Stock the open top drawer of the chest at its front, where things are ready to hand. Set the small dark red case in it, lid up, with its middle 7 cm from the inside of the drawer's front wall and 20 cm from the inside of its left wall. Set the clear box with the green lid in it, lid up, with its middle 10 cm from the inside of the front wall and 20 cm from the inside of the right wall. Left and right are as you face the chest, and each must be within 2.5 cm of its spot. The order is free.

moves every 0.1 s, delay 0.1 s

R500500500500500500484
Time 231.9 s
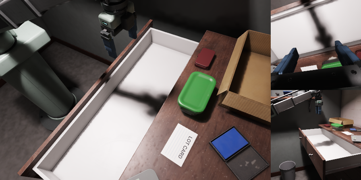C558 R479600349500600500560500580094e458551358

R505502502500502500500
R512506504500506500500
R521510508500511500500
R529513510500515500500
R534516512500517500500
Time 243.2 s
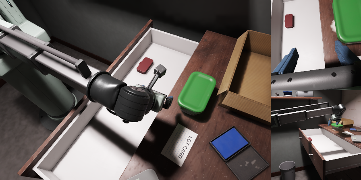C558 R506630318529577556589500454094e468589303

R530498465507499496500
R533503469506500497500
R534506475505500498500
R530507481504500498500
R523507486
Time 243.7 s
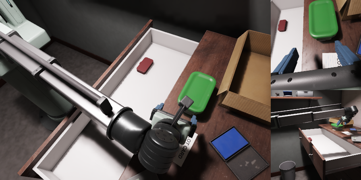C558 R522630300533568565589500455094e482593280

R512504493
R504502498
R500500500
hold
R501501501501500500500
R504508507
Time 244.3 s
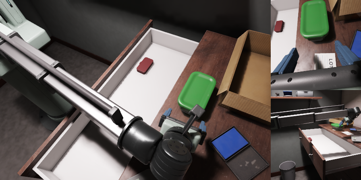C558 R527632298534567566589500455094e488595275

R507515515
R509520521
R511522523
R511522522
R510521521
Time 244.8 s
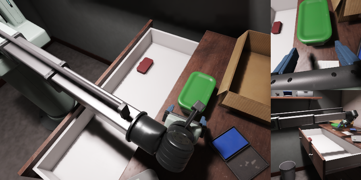C558 R531640305534567567589500455094e491603282

R507517518
R506514514
R505511510
R505509509
R503506506
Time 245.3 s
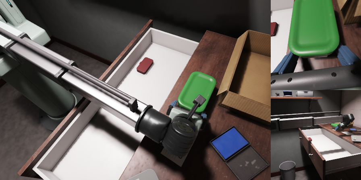C558 R535648314534567567589500455094e495611290

hold
hold
R500499500
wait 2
R500500500500500500460
R500500500500500500460
R500500500500500500460
hold
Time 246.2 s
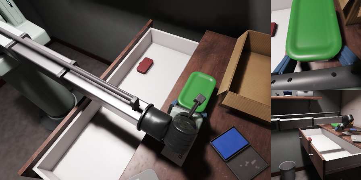C558 R536650315534567566589500455094e496612291

hold
R500500500500500500460
R500500500500500500460
R500500500500500500490
R499496500500500500490
R498488501500500500490
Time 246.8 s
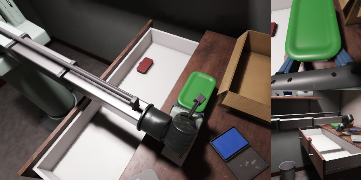C558 R536650315534567567589500455077e496612291

R493481504
R486478508
R482481510
R484484509
R490489506
